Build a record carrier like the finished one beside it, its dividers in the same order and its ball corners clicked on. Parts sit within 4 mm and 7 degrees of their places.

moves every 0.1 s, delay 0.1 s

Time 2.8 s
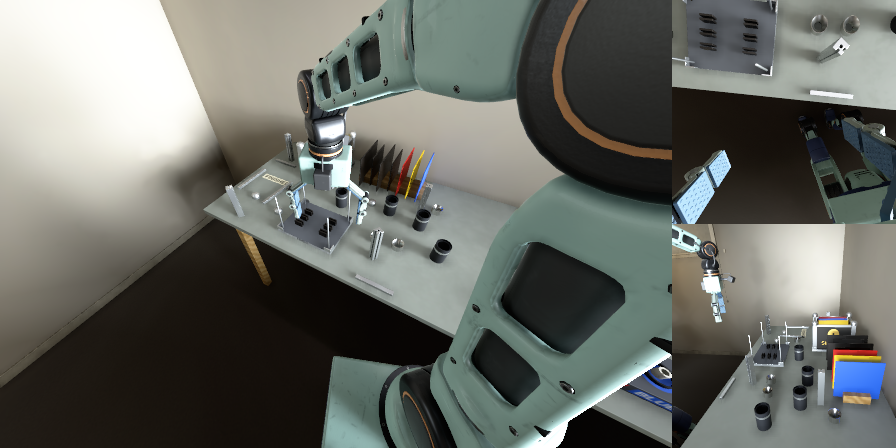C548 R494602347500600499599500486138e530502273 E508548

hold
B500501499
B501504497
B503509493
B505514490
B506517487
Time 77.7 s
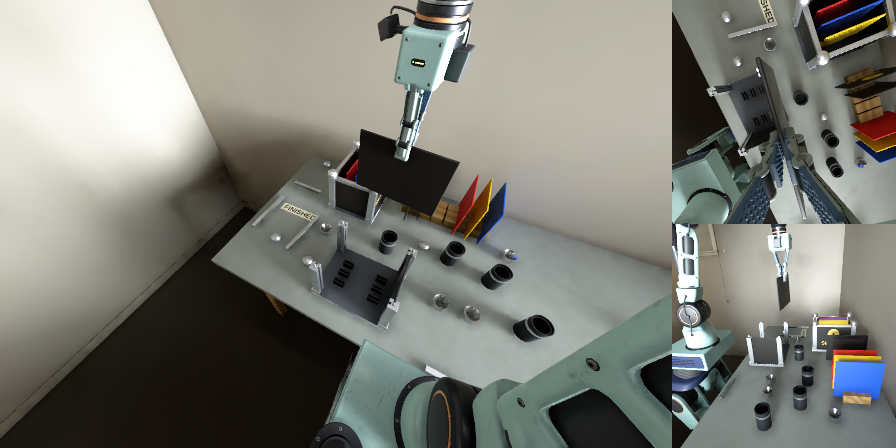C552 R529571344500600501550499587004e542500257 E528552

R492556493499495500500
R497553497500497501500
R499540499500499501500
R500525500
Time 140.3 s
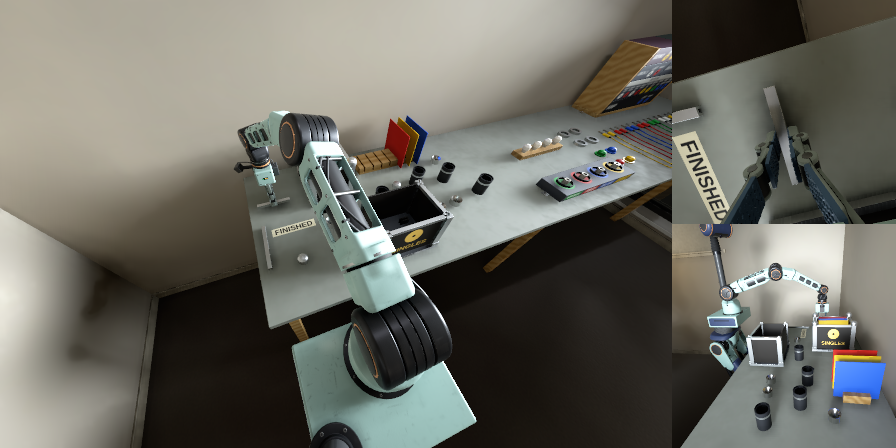C552 R435662411500600500467500594013e486557348 E480552

R501444499
R502441499
R505442497499502500500
R510444495500505500500
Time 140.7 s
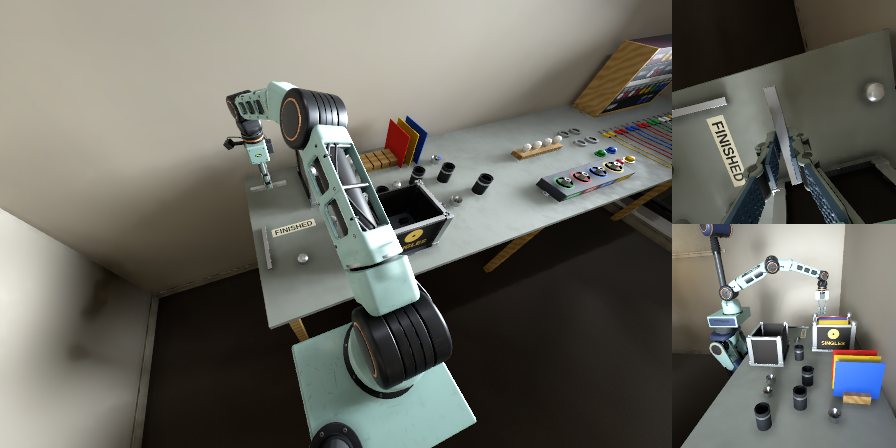C552 R436637411500600500468500595013e490546344 E480552

R520447490500510500500
R530453485499514500500
R541467480499518500500
R548480477499522500500
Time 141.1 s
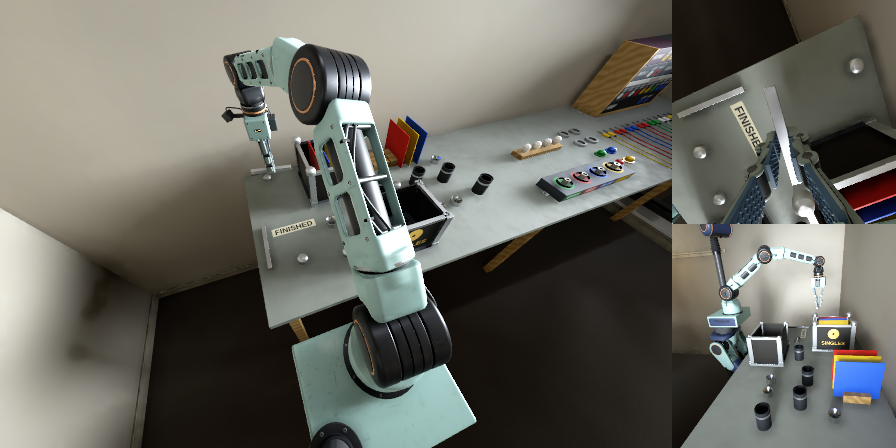C552 R449617405500600501488499599013e500529334 E480552

R552490475499524500500
R553496475499525500500
R553499475499525499500
R554499475499525499500
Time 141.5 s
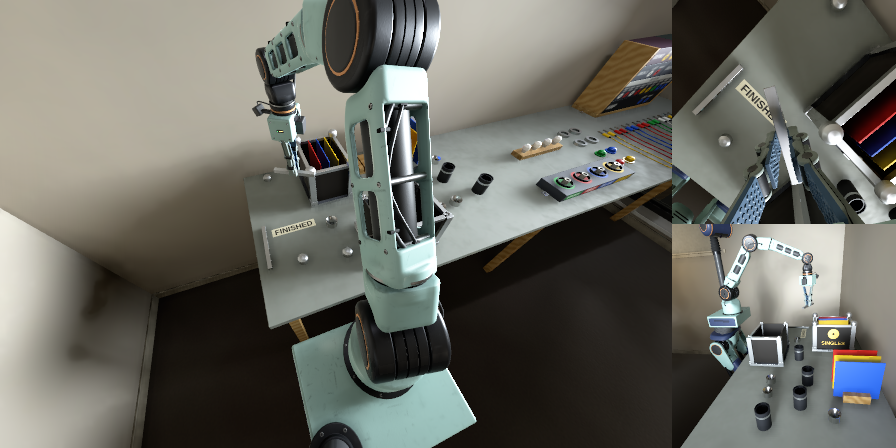C552 R472614394500600501525499597013e511514320 E480552

R554499474499525500500
R553499474499524500500
R553498474499524499500
R554498475499525499500
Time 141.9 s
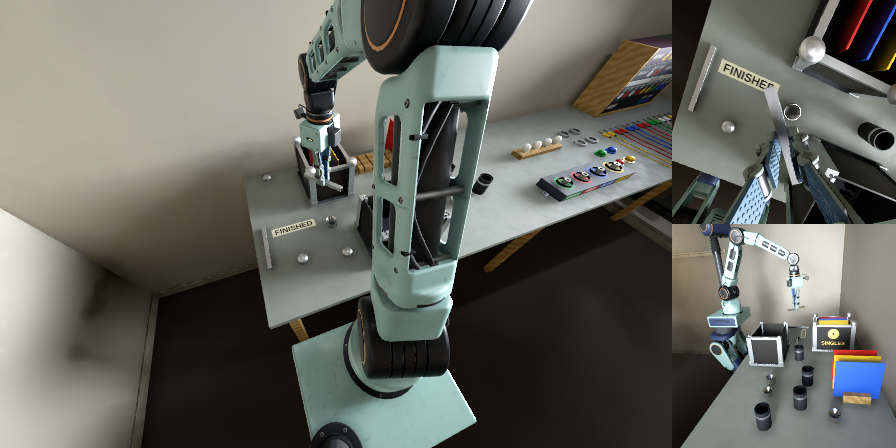C552 R495613382500600501559500581013e518506305 E480552

R554499475499525500500
R553499475499525500500
R553499474499525499500
R550502476500523499500
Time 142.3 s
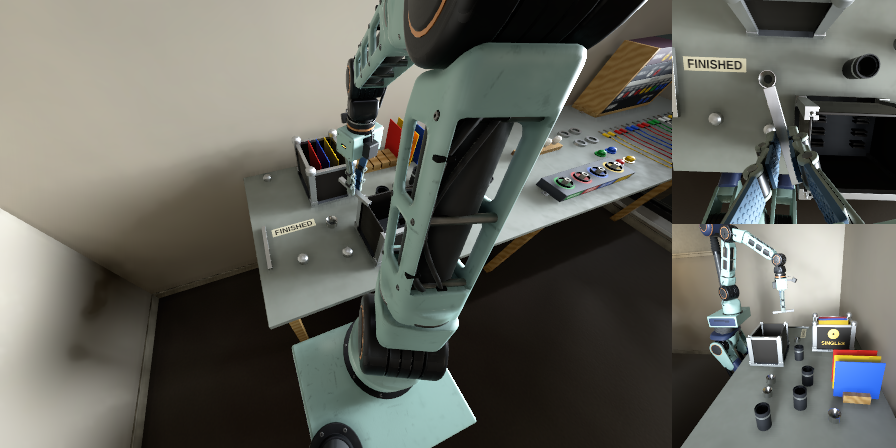C552 R518613371499600500585500553013e522501293 E480552

R539513481500518500500
R527524487499512500500
R514526494499507499500
R505520498
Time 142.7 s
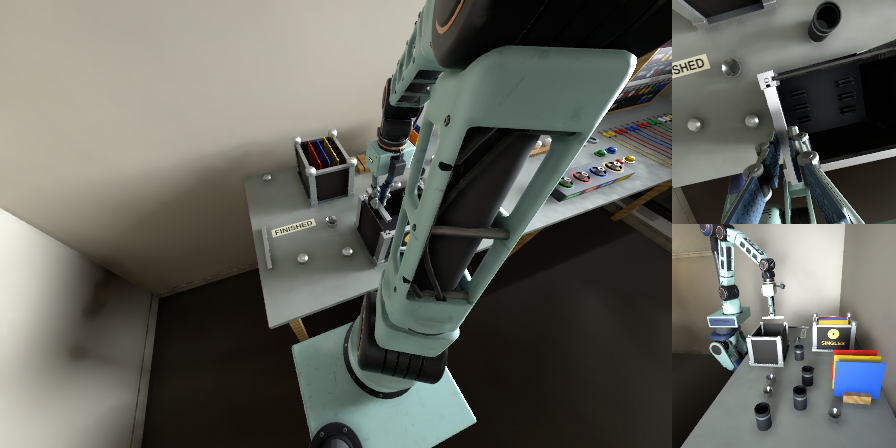C552 R531622365500600500594500534013e524501292 E480552

R500510499
hold
R500500500
hold
R499500500
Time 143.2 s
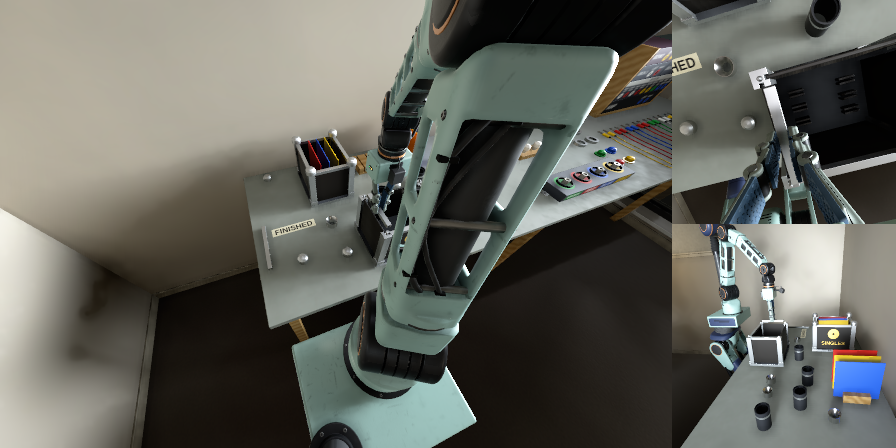C552 R531624365500600500594500534013e524502294 E480552

R496500499503500501500
R493501498506500502500
R494502498
R496504499501500501500
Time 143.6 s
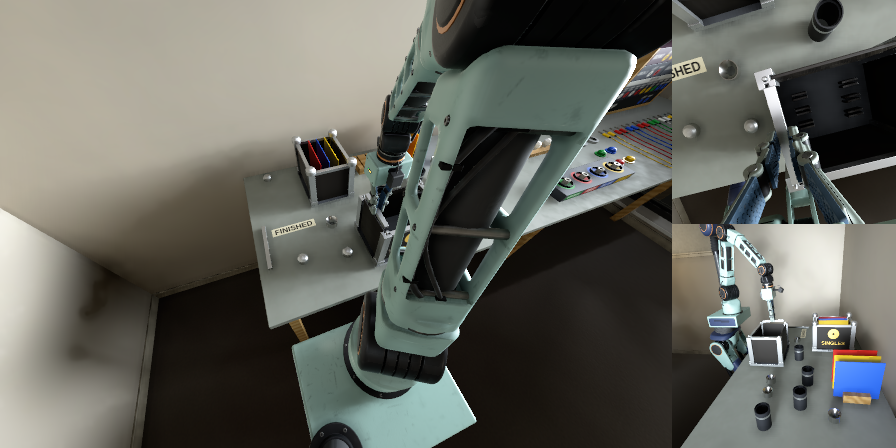C552 R529625364498600506594500534013e524501291 E480552

R498505500
R499506500
R500505499
R501505498
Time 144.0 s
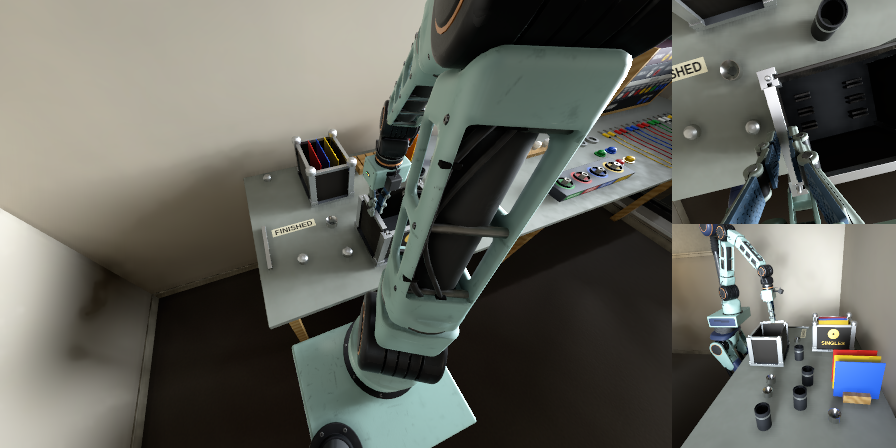C552 R529627364498600505594500534013e524501292 E480552

hold
R501501498
R500502499498500499500
R500505501496500498500
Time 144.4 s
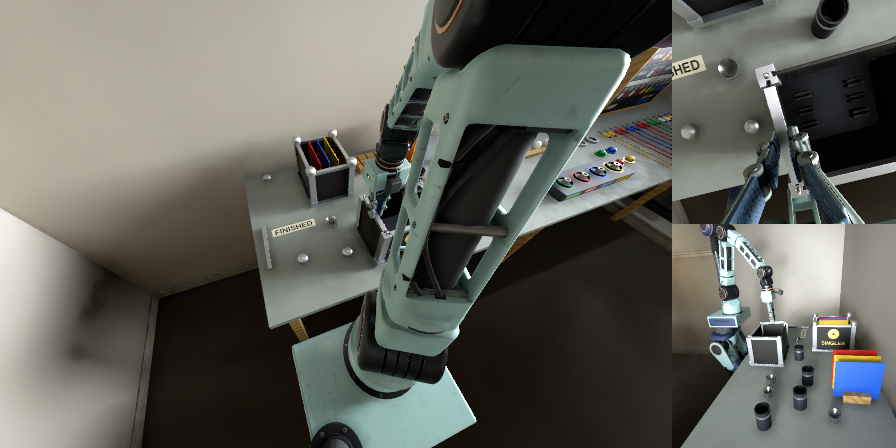C552 R529628363498600504594500534013e524501293 E480552

R499507502496500498500
R499507502497500499500
hold
hold
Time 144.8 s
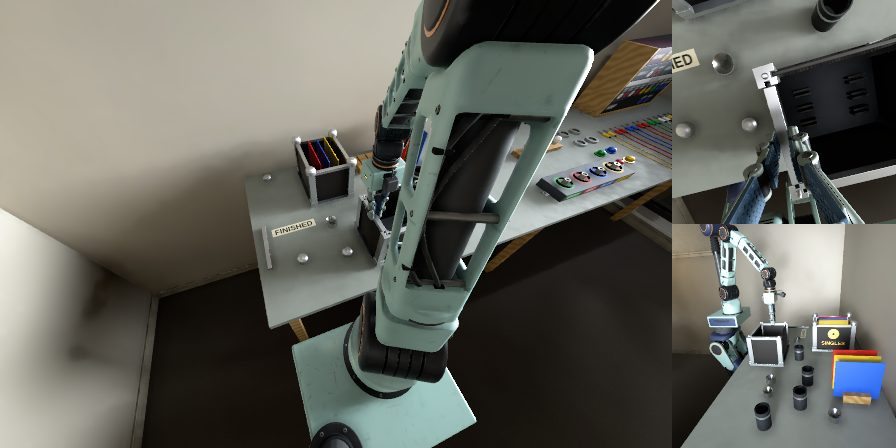C552 R529630364500600499594500534013e524503297 E480552

hold
R499502500500500500512
hold
hold
hold
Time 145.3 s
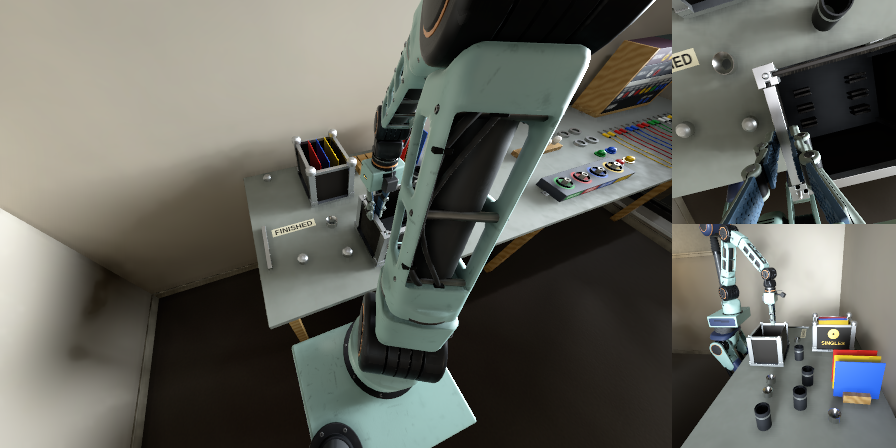C552 R528630364500600499594500534025e524503297 E480552

R500495500
R500487500
R497476500
R490466499
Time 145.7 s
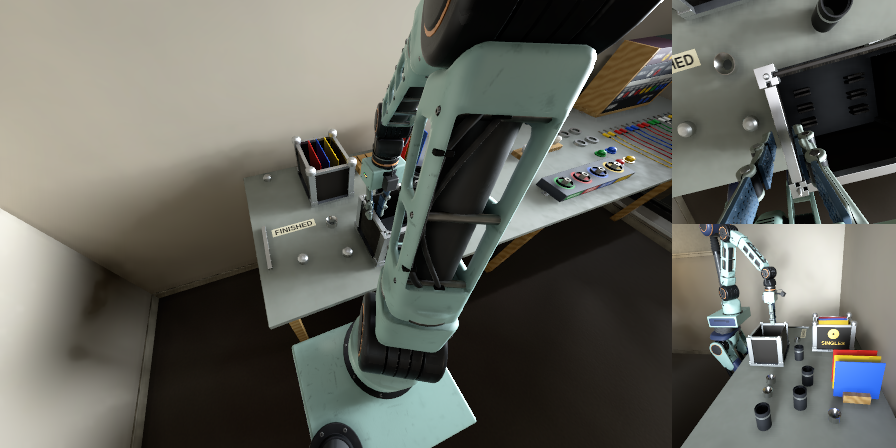C552 R528627364500600499594500534025e524502294 E480552

R475471498500500500511
R458488497
R447503497
R442511496500501501500
